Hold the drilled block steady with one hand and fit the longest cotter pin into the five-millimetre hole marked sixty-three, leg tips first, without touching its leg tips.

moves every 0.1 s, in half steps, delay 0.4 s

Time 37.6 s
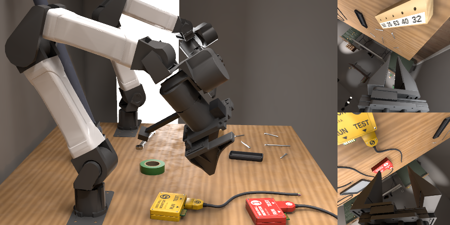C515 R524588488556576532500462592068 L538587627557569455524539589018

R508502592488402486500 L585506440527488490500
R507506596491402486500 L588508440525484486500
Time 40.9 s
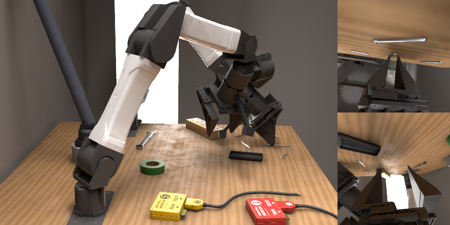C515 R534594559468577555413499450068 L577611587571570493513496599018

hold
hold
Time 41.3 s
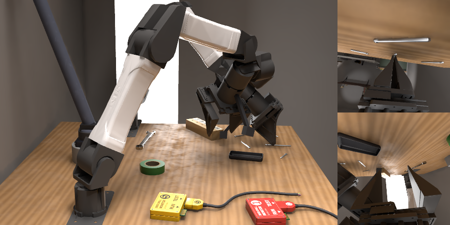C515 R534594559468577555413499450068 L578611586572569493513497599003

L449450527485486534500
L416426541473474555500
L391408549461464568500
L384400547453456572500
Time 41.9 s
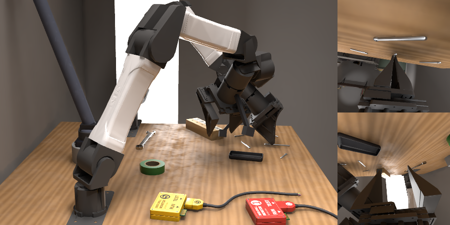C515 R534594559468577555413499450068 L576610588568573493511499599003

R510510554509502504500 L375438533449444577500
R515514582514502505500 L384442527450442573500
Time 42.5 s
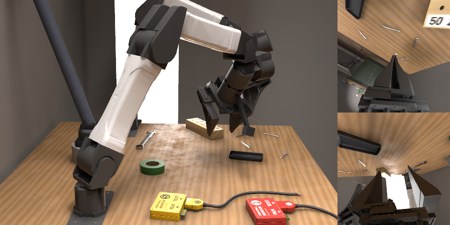C515 R535594561467576556413499450068 L559593600536592485473526593003

R508524619518500513500 L413468511452430557500
R503526613518500513500 L416474511450430555500
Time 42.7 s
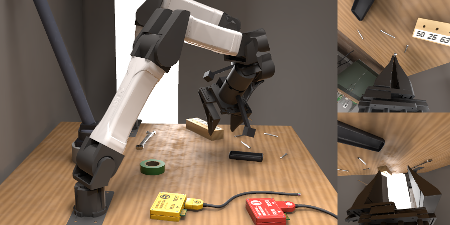C515 R536595565467575558413500450068 L555592602527594481461529587003

R497526604515500513500 L426476511450428553500
R493526596513500512500 L433478511451428548500
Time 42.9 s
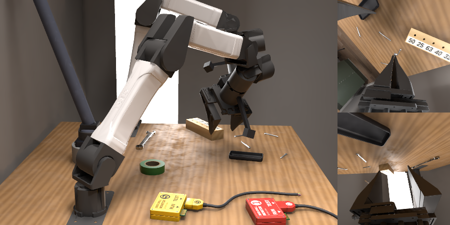C515 R537597573466572560413501450068 L549589605518595475444531577003

R488526588 L439482510452430547500
R487526579 L445488507454434540500
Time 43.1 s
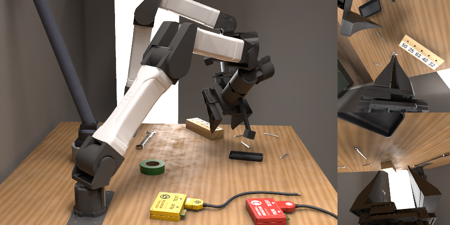C515 R539599583464569563414502450068 L542588608509594466425529560003

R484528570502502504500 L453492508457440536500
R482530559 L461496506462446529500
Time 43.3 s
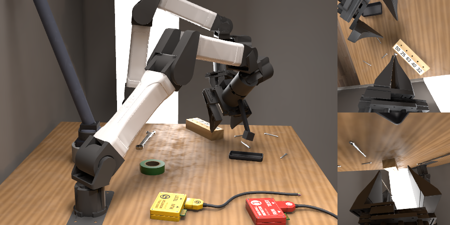C515 R539600590463566565414502449068 L537587610504591458413524543003

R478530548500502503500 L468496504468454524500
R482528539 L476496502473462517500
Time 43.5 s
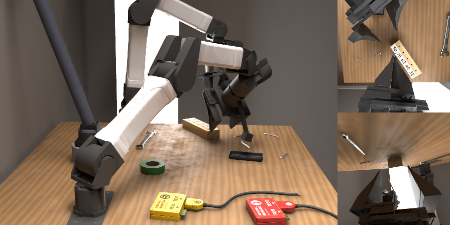C515 R539601594462564567414502449068 L534587612502587452407519530003

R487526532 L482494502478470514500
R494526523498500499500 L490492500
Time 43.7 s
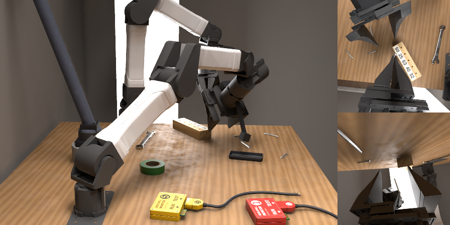C515 R538603601462563568414502449068 L529588614502582442401510511003

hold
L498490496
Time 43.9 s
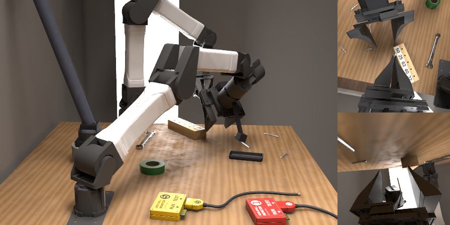C515 R536604604461563567414501449068 L526589615503578437400503499003

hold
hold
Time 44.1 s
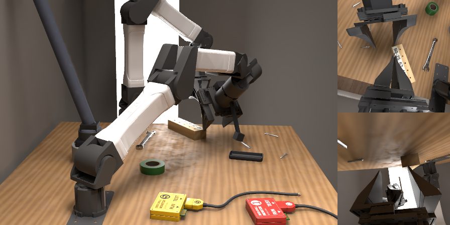C515 R535603606461562568414502449068 L525590615505575434400499492003

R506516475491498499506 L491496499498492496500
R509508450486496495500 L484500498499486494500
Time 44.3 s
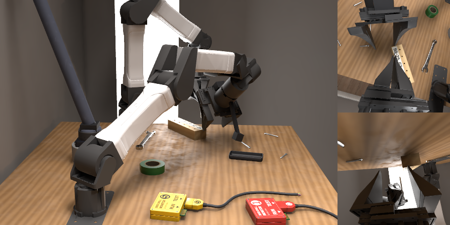C515 R534604607461562568414502449068 L524590615505574433400498490003

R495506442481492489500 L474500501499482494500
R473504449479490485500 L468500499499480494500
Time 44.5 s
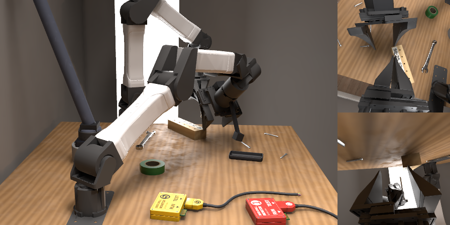C515 R535604607461562568414503449068 L524589615505574433400498490003

R455498460476492485500 L464498499497480498500
R443484483479494485500 L459498495496482499500
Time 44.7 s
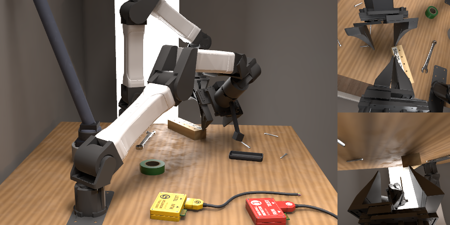C515 R535604606461562568414503449074 L524589615506574433401498490003

R442484515485496487500 L456498493494484498500
R442496540489498492500 L457498494495486496500
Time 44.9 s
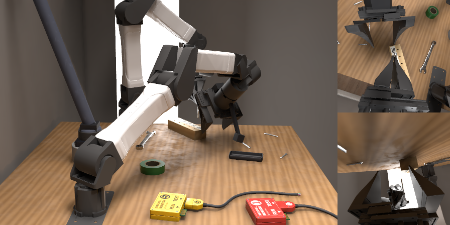C515 R535605604461564566415502448074 L522590615508574434401499487003

R451506544491500496500 L459502495498490499500
R467508535 L464506496502494501500
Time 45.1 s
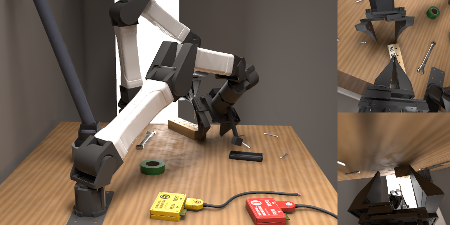C515 R531609599460570559416498446074 L519590615512575434402500481003

R487508525 L474506498
R496518512496502499500
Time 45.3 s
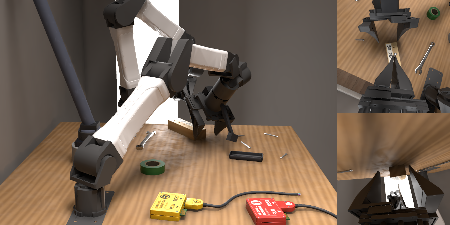C515 R527608600461573556417499444074 L516591616515574435403500477003

hold
R506520505
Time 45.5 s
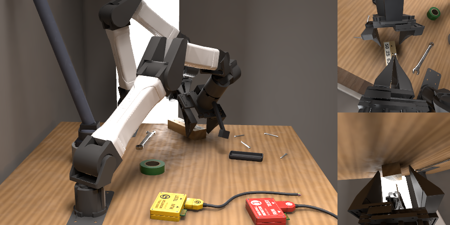C515 R522608602460574554418498443074 L513591615517574435403500475003

hold
hold
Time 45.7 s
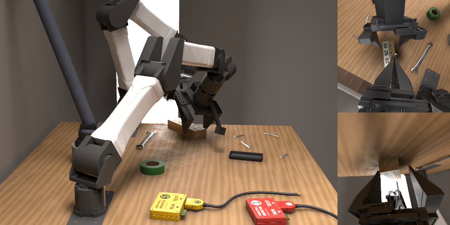C515 R520606605461574554418499443074 L512591615518574436404501473003

R504516498496502499460 L487510498498504506500
R502516497494502501460 L484516498493506510500
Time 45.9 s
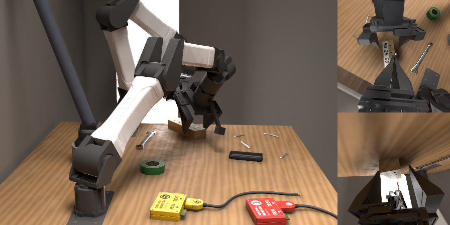C515 R520607606461574555418499443074 L511591615518574436404501473003

R502516497494502501460 L482520497492508511500
R502518497494502501460 L482522497491508513500
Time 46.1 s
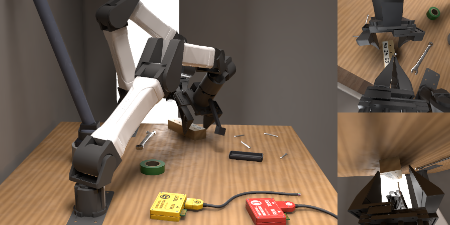C515 R520607606461574555418499443074 L511591615518574436404501473003

R501518496494502501490 L484518498
R501518496494502501490 L486514499495506506500
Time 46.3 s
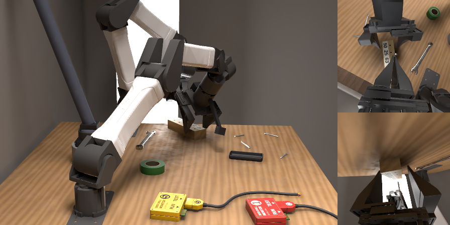C515 R521607606461574555418499443057 L511591615518574436403501474003

R501518496494502501490 L490510500
L490508500498502506500
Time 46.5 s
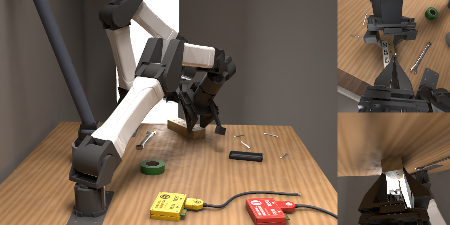C515 R521607606462574555418500443044 L511592615515573433403497475003

hold
hold
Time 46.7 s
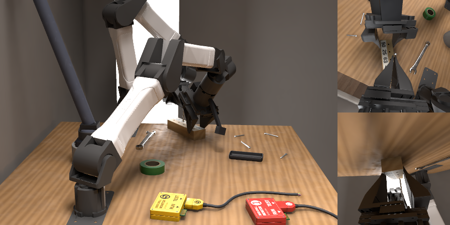C515 R521607606462574555418500443044 L510593615513572432403495476003

L498498499497498500500
L501492498494496495500
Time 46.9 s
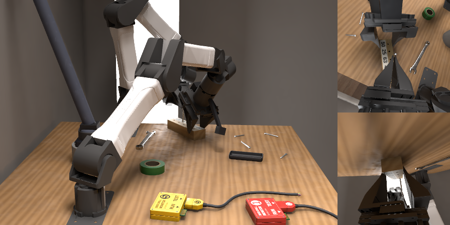C515 R521607606462574555418500443044 L510593615512571431403494477003

L503490500
L503490500492496494500
L502492497
hold
